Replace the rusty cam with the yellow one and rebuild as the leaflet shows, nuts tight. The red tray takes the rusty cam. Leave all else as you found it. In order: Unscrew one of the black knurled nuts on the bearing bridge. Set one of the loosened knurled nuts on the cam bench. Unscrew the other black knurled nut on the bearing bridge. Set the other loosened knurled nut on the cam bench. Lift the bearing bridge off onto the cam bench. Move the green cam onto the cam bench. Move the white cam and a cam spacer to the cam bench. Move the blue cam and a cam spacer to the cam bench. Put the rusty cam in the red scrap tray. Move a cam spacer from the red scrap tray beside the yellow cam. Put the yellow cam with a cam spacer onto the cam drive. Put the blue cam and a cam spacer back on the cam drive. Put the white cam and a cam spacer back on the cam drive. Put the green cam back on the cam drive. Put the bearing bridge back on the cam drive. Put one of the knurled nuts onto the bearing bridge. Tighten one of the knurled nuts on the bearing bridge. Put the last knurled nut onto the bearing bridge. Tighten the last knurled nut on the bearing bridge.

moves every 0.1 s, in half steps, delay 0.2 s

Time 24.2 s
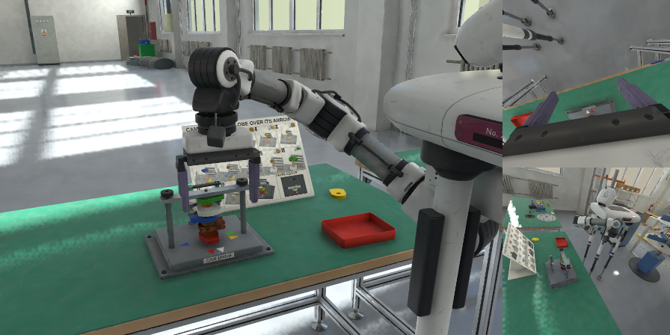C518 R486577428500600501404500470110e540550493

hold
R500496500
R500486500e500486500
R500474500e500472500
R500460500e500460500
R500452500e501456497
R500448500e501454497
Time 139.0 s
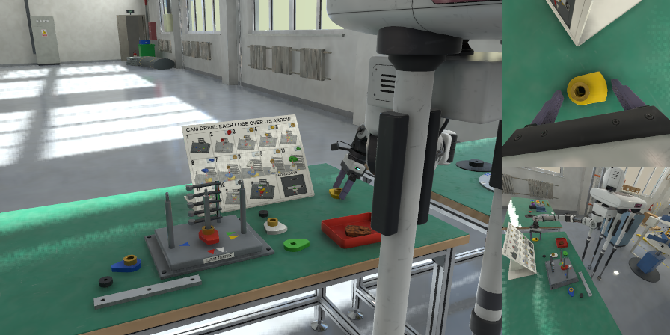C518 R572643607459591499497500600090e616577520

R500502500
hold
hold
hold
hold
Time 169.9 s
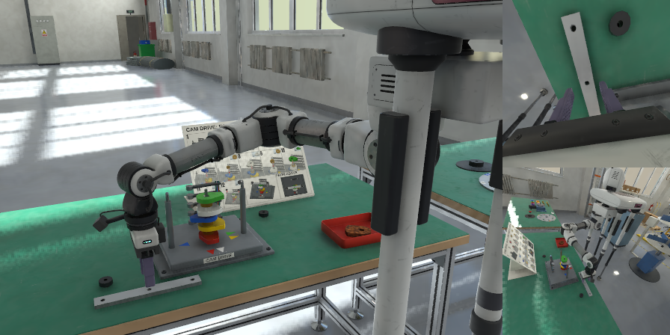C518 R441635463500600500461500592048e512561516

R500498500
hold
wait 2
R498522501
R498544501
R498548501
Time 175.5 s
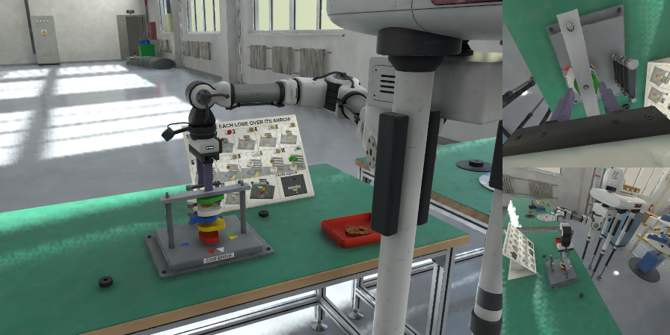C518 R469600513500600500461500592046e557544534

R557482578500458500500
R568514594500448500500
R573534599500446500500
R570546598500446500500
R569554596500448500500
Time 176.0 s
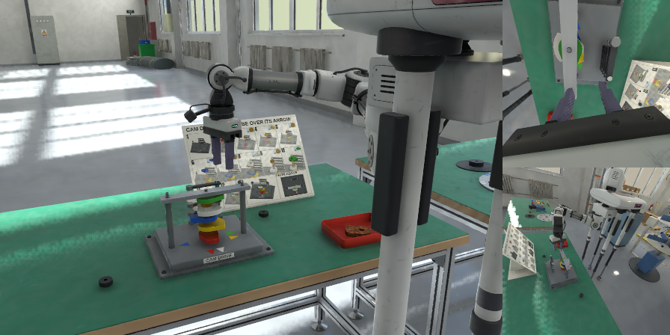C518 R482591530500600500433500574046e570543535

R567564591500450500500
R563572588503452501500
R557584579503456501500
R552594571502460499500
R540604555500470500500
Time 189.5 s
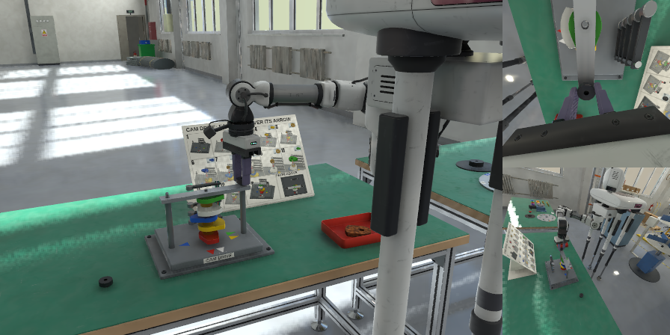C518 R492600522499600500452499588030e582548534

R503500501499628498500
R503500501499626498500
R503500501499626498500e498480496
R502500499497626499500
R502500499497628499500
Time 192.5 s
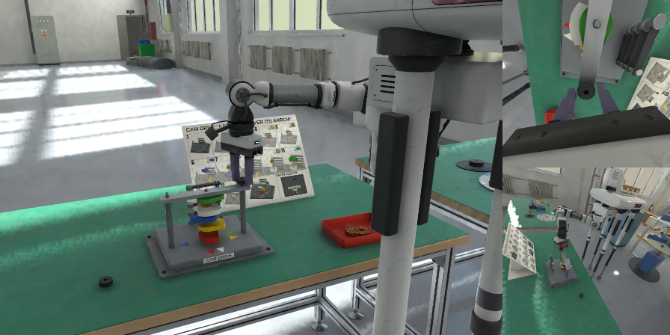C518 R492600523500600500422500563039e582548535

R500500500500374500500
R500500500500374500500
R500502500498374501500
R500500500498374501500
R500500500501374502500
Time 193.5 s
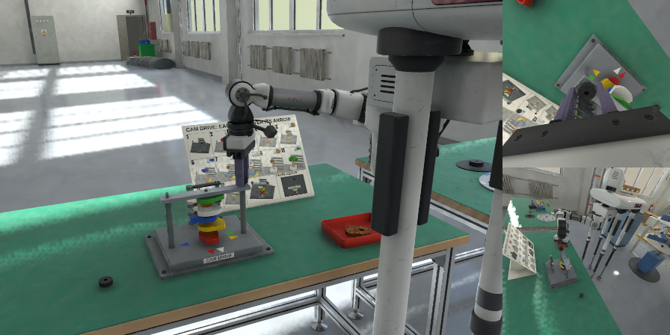C518 R492600522500600500479500402031e581555535

R501500502500500500500
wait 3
R501500502502550499500e500500500
R501500502502600499500
R501500502500626500500
R501500502499628498500
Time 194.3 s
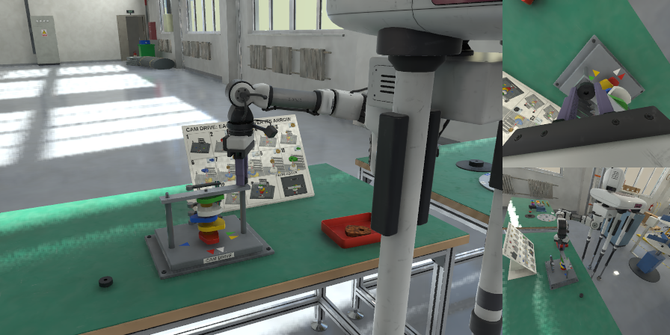C518 R492600522500600500471500404030e581555535

R501500502499628498500e502486499
R501500502499628498500
R501500502501628497500
R501500502501628497500e502484499
R503500501499626498500
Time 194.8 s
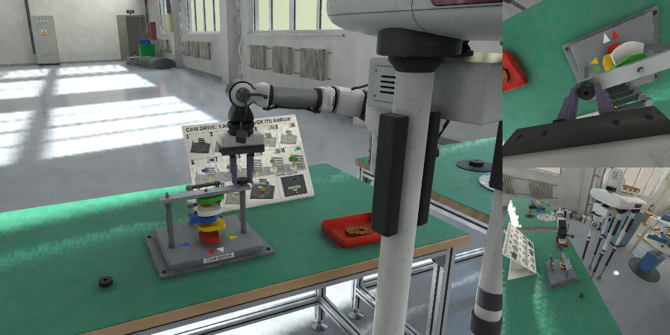C518 R492600522499600500401499484030e582552535

R503500501499626498500
R503500501498628496500e499482498
R503500501498628496500
R503500501498628496500
R503500501499628498500e497482497
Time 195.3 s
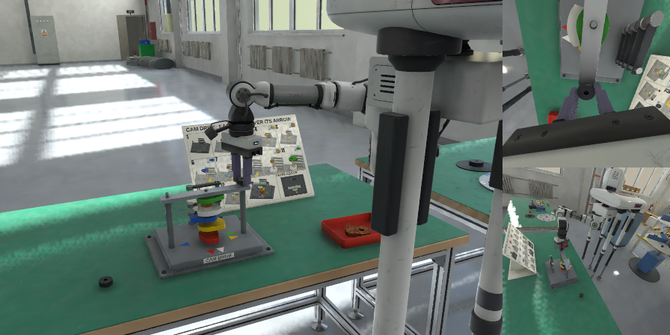C518 R492600522499600500442499582030e582548534

R503500501499628498500
R503500501499628498500
R503500501497628499500
R503500501497628499500
R502500499497628499500e500478496
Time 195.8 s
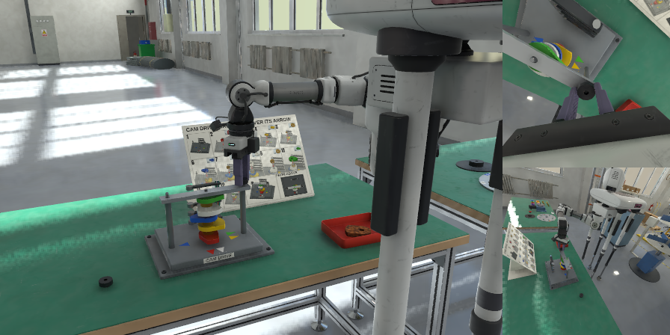C518 R492600522499600501548500588030e582543534

R502500499499628498500
R500500500499628498500
R500500500499628498500
R500500500499626498500e497472493
R501500502497618499510
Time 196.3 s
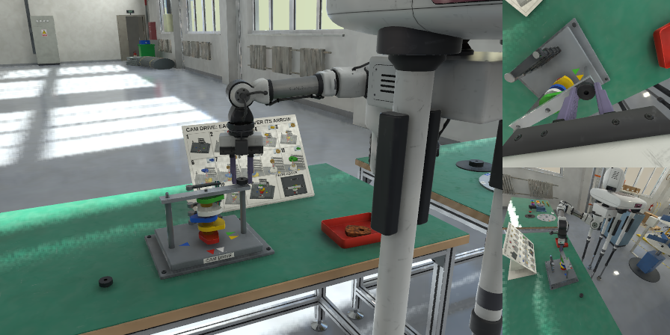C518 R492600522500600501600500494030e582536532

R500500500497582499509
R500500500499532498500
R500500500499464498500
R500500500500408500500
R500500500500378500500
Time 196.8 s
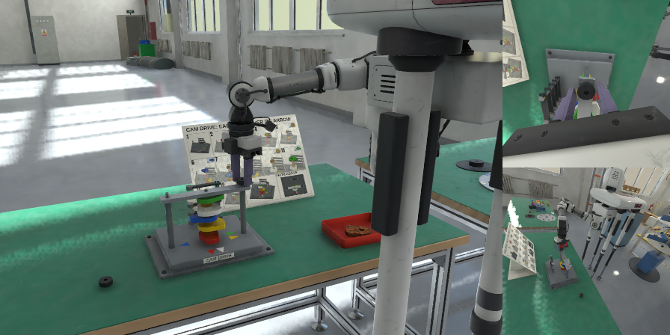C518 R492600522500600500565501424039e582531531

R502500499500374500500
R500500500501374502500
R500502500501374502500
R501500502501374502500
R500500500500374500500
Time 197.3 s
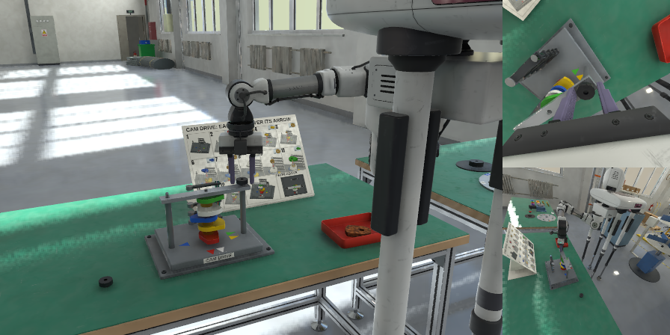C518 R492600522500600500599500510039e582537533

R500500500500374500500
R500500500501372502500
R500500500501372502500e500528504
R500500500500374500500
R500500500500374500500
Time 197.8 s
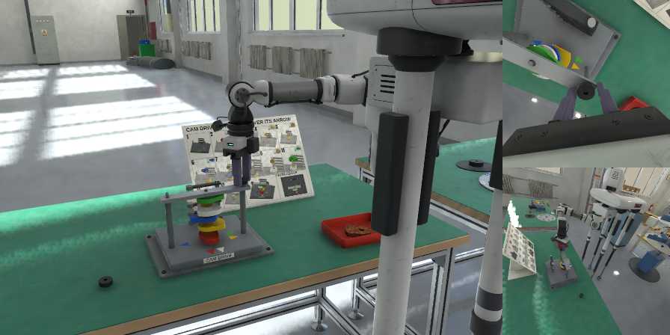C518 R492600523500600500534500594039e582543534

R500500500501374502500
R500502500501374502500
R500500500500374500500
R500500500500374500500
R500500500500374500500
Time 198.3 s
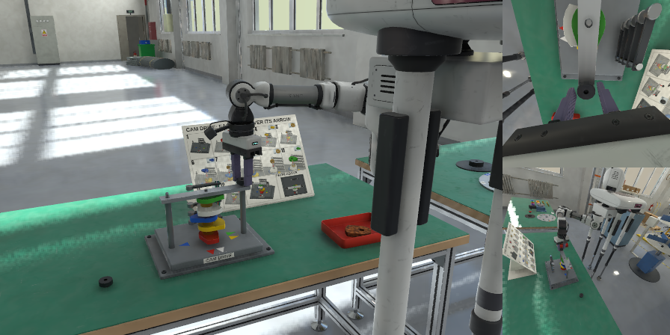C518 R492600523500600500438500579039e582549535

R500500500500374500500
R499500498500374500500
R500500500499374503500
R500500500501372502500
R501500502500374500500
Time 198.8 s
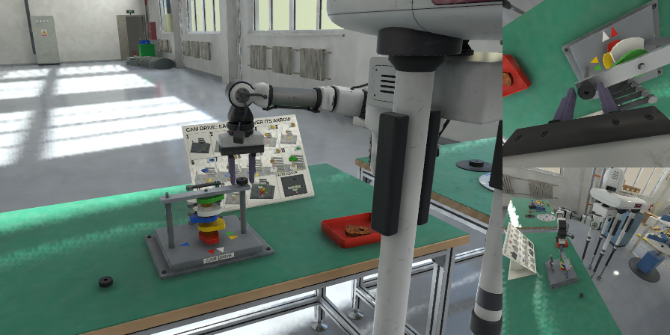C518 R492600522500600500405500468039e581553535

R500500500500380500476
R500500500500418500500
R500500500500460500500
R500500500500488500500
hold
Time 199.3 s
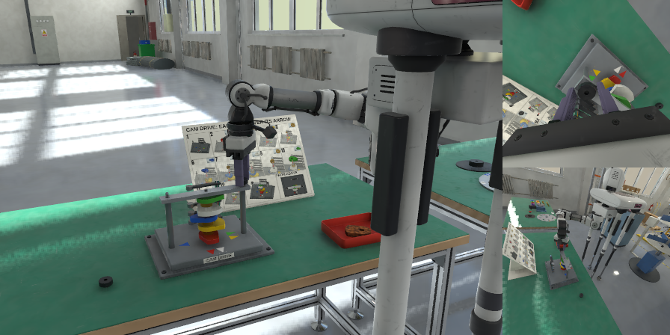C518 R492600523500600500477500403039e581555535

hold
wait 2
R500500500500550500500
R500500500500600500500e502494499
R501500502500624500500
R501500502499626498500
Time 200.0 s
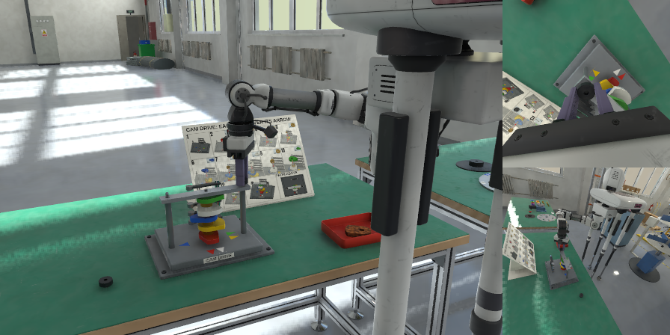C518 R492600522500600500471500404030e581555535

R501500502499628498500e502488499
R501500502499628498500
R501500502501626497500
R501500502501626497500e500490500
R501500502501626497500
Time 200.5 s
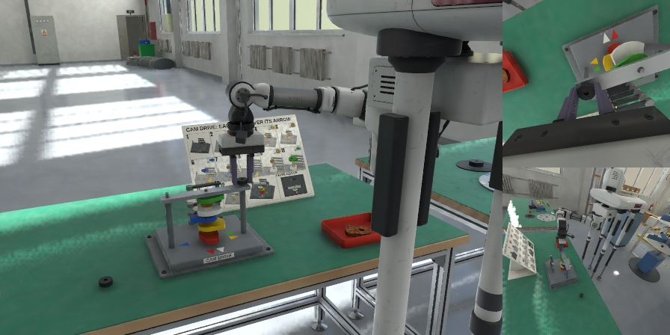C518 R492600522499600500401499484030e582552535

R503500501499626498500
R503500501499626498500
R503500501499628498500
R503500501498628496500
R503500501498626496500
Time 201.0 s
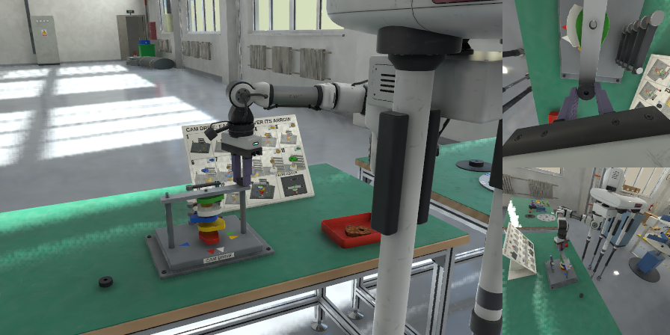C518 R492601522499600500434499575030e582549535

R503500501499626498500e501484497
R503500501499626498500
R503500501497626499500
R503500501497626499500
R502500499499628498500
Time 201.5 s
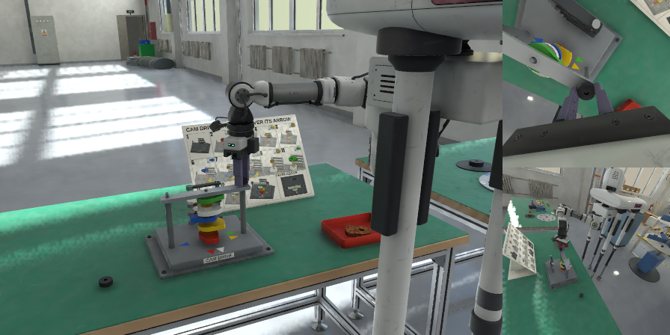C518 R492601522500600501549500587030e582544534

R502500499499628498500e500478496
R502500499499626498500
R502500499499626498500
R502500499499626498500
R500500500499620498510
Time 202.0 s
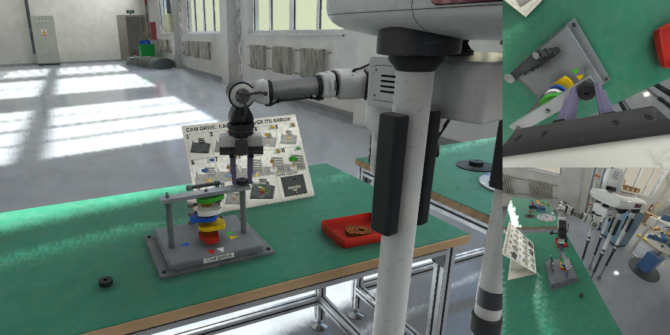C518 R492601523500600500600500494030e583537533

R500500500497582499509e498486496
R500500500497532499500
R500500500499462498500
R500500500500408500500
R500500500501380502500
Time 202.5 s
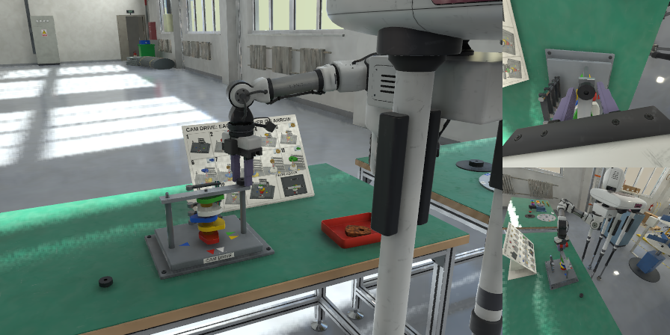C518 R492601522500600500565500424039e582532531

R500500500501374502500
R502500499500372500500
R500500500500372500500
R500500500501374502500
R500502500501374502500
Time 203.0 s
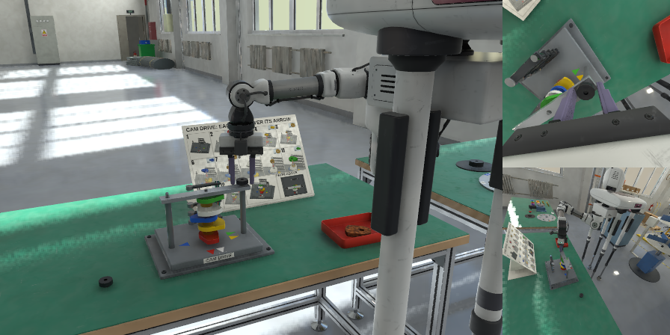C518 R492601522500600500599500511039e583538533

R500502500501374502500
R500500500500374500500
R500500500500374500500
R500500500501374502500
R500500500501374502500
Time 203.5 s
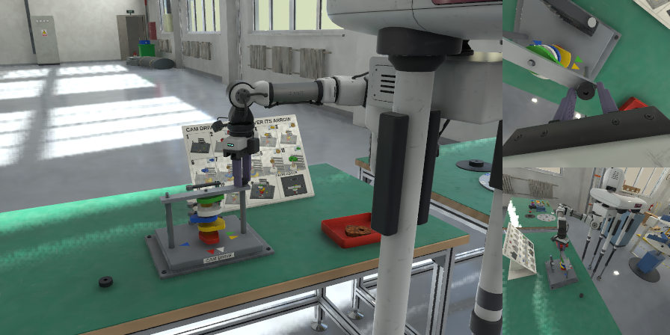C518 R492601522500600500544500590039e582544534

R500500500500374500500
R500500500500374500500
R500500500501374502500
R500500500501372502500
R500500500500372500500
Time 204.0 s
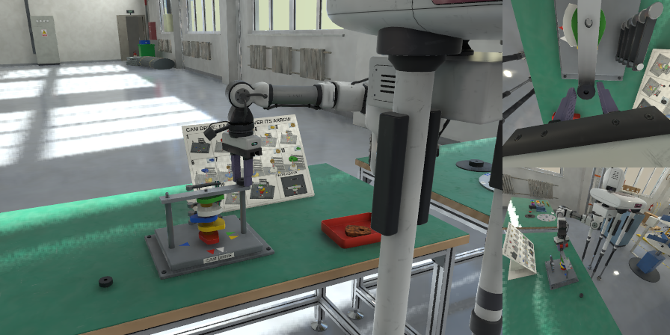C518 R492601522500600500438500579039e582549535

R500500500500374500500
R500500500500374500500e496520502
R500500500500374500500
R500500500500374500500
R500500500501374502500
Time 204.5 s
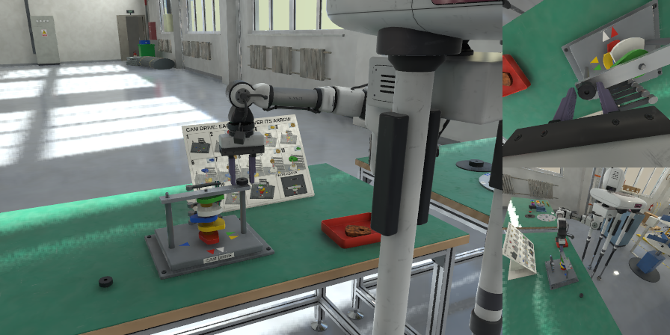C518 R492601523500600500402500479039e582553535

R500500500501382502476
R500500500500418500500
R500500500500460500500
R500502500500488500500
hold
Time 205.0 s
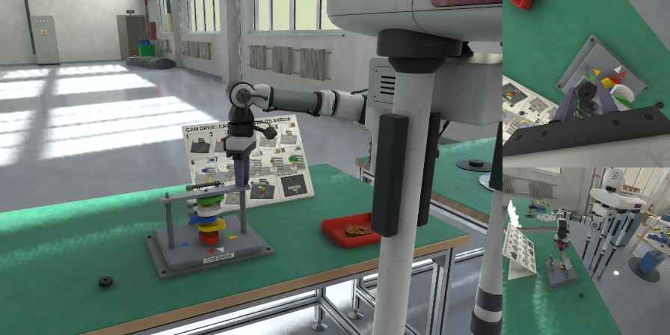C518 R492601522500600500476500403039e581556535

hold
hold
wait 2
R500500500499546498500
R500500500499592498500
R501500502499616498500e500494500
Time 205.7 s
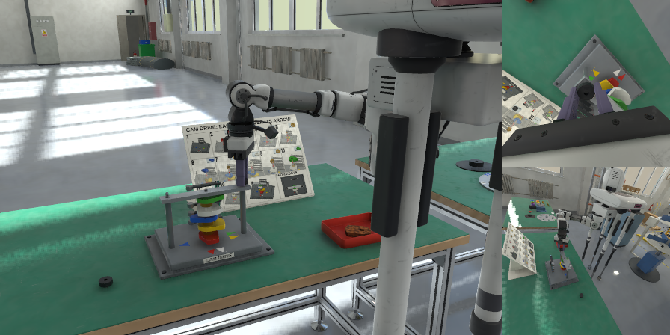C518 R492601522500600500480500402030e581556535

R501500502500616500500
R501500502500618500500
R501500502500618500500
R501500502499618498500
R501500502499618498500
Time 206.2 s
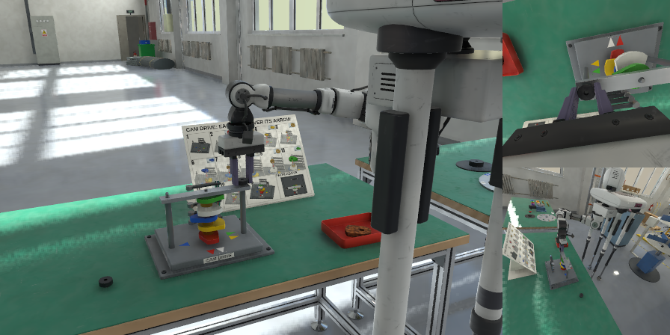C518 R492601522500600500406500466030e581554535

R501500502499618498500
R501500502501618497500e502488499
R503500501501618497500
R503500501501618497500
R503500501499616498500
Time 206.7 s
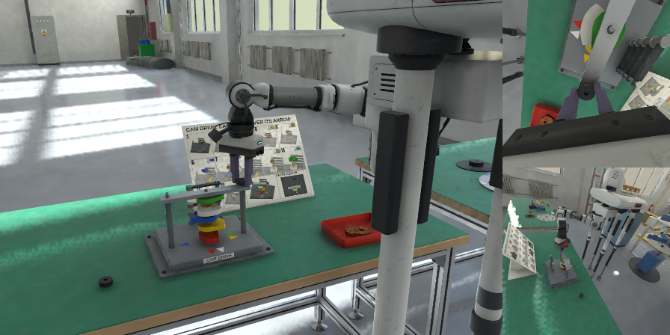C518 R492601522499600500423500564030e582550535

R503500501499614498500
R503500501499602498500e499488498
R503498501499586498500
R503498501499578498500
R503498501499576498500
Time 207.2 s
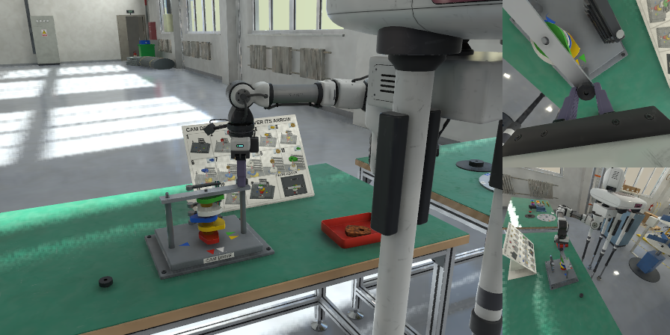C518 R492601522499600501509499600030e582546534

R503498501497576499500
R503498501497576499500
R503498501499576498500
R502498499499576498500e497494499
R502498499499576498500
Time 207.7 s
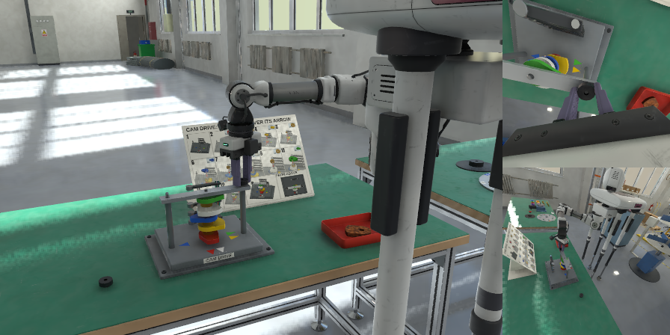C518 R492601522499600500564500577030e582543534

R502498499499574498500
R502498499500558500500
R500500500500500500500
hold
hold
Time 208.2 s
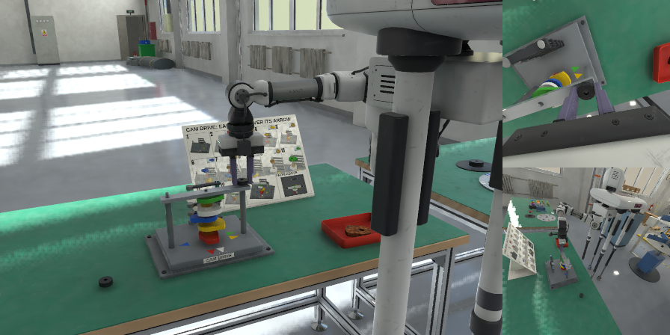C518 R492601522500600500597500524030e582540533

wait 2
R500500500500502500500
R500500500500524500500
R500500500500550500500
R500500500500566500500
R500500500500568500500
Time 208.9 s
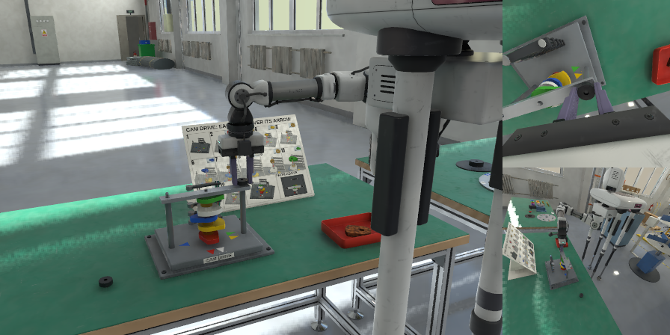C518 R492601522500600500597500524030e582540533

R500500500500560500500
R500500500500546500500e497496499
R500500500500528500500
hold
hold
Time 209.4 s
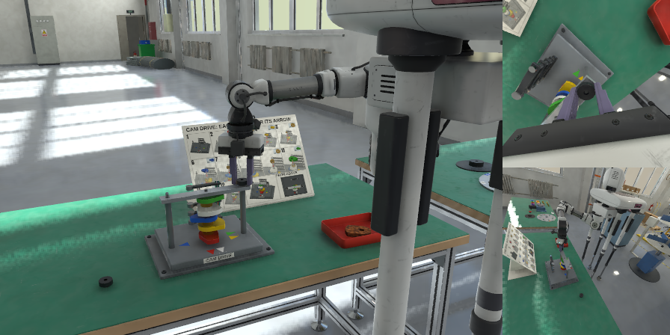C518 R492601522500600500597500476030e582537532

hold
R500500500500500500516
hold
hold
hold
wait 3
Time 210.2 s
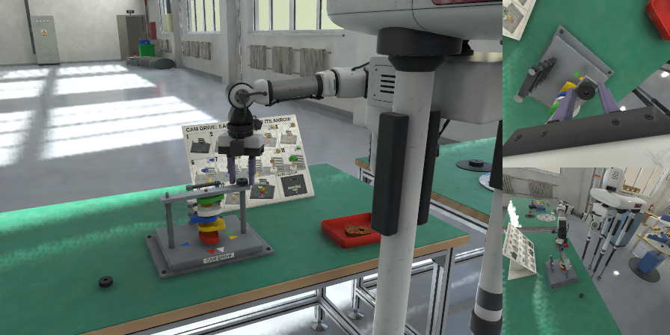C518 R492601522500600500597500474046e582537533

hold
R497474499500498500500
R491452495500494500500
R466446478500472500500
R435460457500448500500
R404476438500426500500
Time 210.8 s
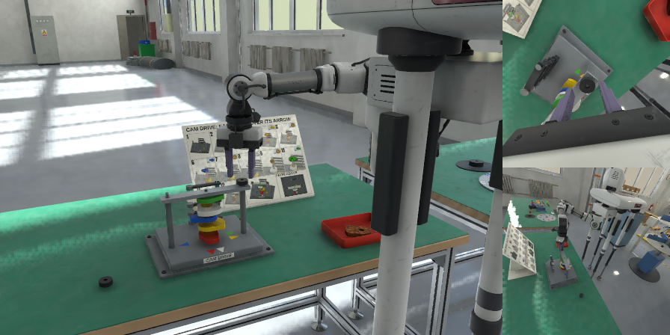C518 R491595522500600500597500477046e582535532

R387488428500412500500
R381498424500406500500
R381502424500406500500
R382508423499406503500
R382516423499406503500
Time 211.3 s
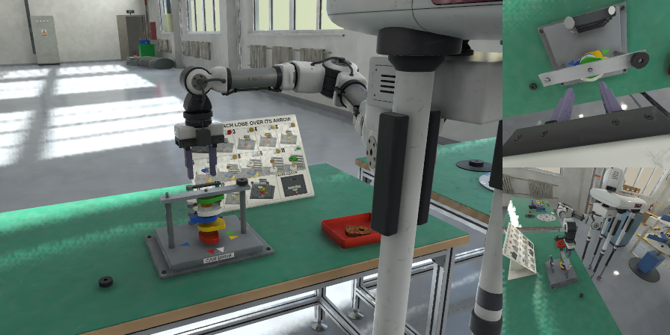C518 R465590505501600500588499547046e555535532

R383526425499408503500
R384536427501408502500
R388552432501412502500
R394568435499418503500
R407588443499428503500
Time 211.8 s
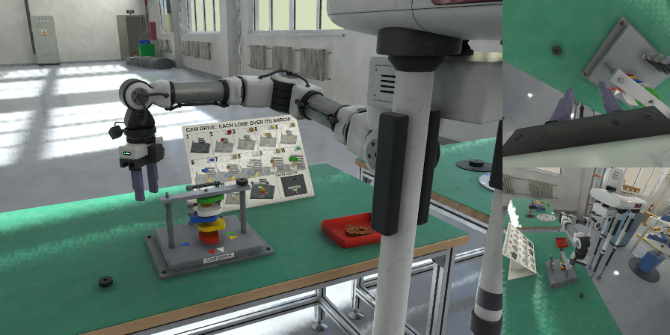C518 R435596485501600500525500597046e522541521

R422604452500438504500
R441618465502454504500
R460624479501468502500
R478606490501484502500
R490578498499494503500
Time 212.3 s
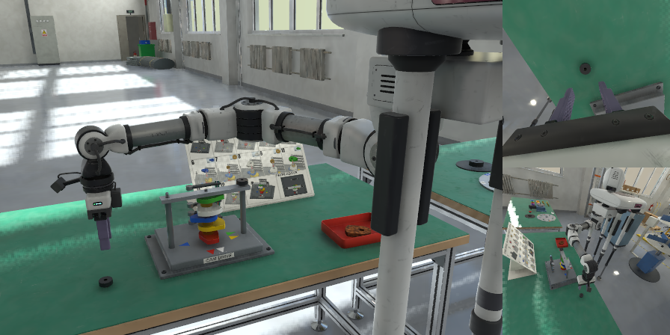C518 R415621472501600500470500596046e500555505

R497540503
R501516502
hold
hold
R499522503
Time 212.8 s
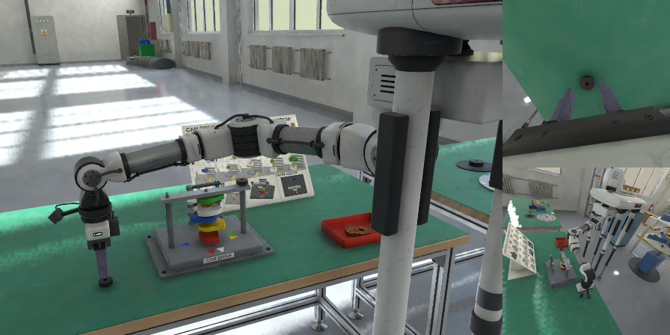C518 R413635471500600500465501594046e498563502

R498542505502500499500
R499546503
R500534500500500500469
R500518500
R500508500
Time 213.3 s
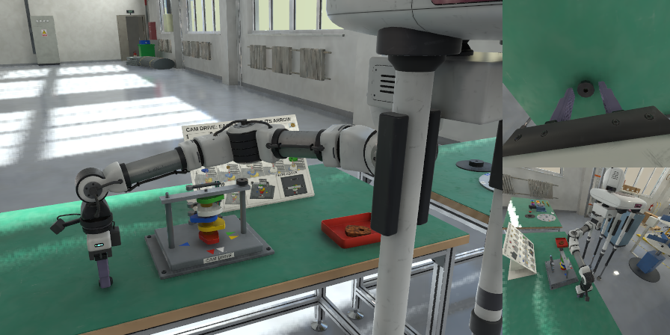C518 R413642471501600500466500594046e497567501

hold
hold
hold
hold
hold
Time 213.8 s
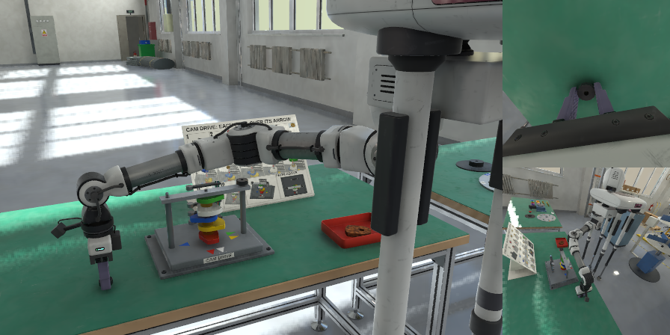C518 R413644471500600500465500594030e497568500

hold
R500474500
R503446503500496500500
R515414515500472500500
R531400530500442500500
R545398541500416500500
R552406549500402500500
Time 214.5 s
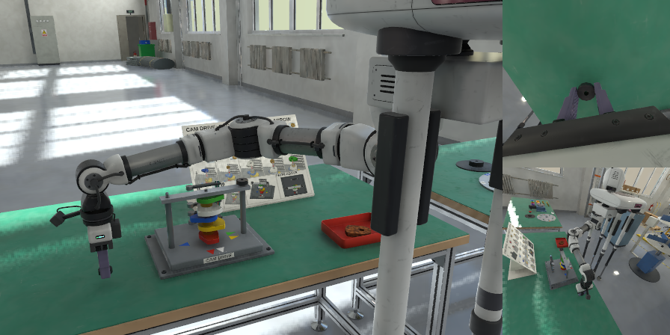C518 R414634472500600500459500591030e499563503

R557412554500394500500e558460551
R557412554500392500500e558464546
R557412554500392500500e558466542
R557410554500392500500
R559414553499392498500
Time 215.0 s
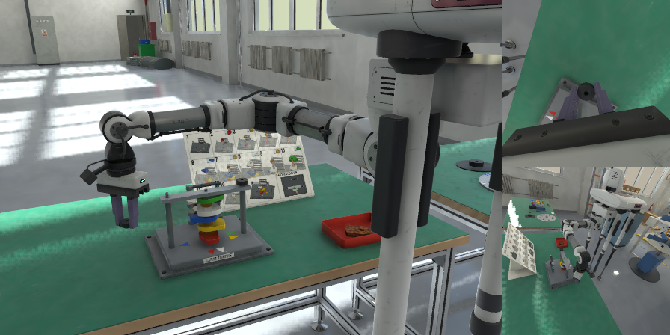C518 R426612483499600500408499538030e513551516

R556414552502394499500
R552424549500400500500
R546440545500412500500
R534474533499436498500
R521504521502460499500
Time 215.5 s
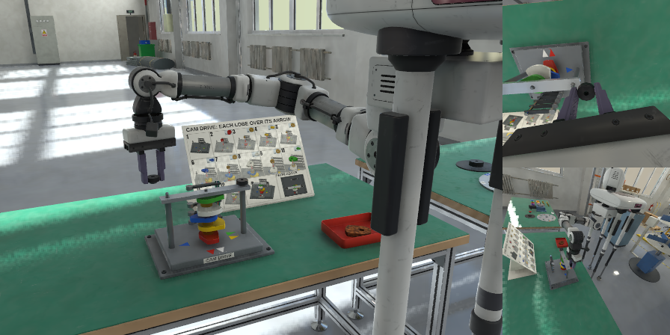C518 R441588498499600500420500440030e527542525

R509512509502480499500
hold
hold
R499522498500496500500
R500542500500490500500
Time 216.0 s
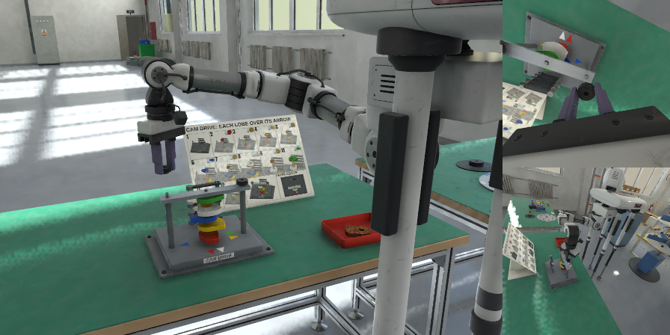C518 R446585503500600501444501417030e532542527

R500556500498488501500
R500554500498484501500
R502544499500466500500
R500526500500448500500
R500516500500442500500
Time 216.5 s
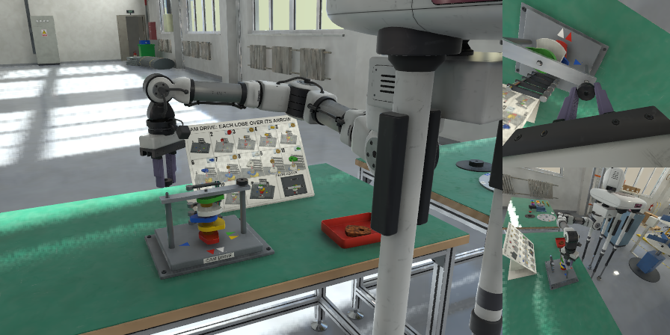C518 R446595503500600500452500413030e533548528

R500512500500448500500
R500508500501468502500
hold
hold
R501502502499550498500
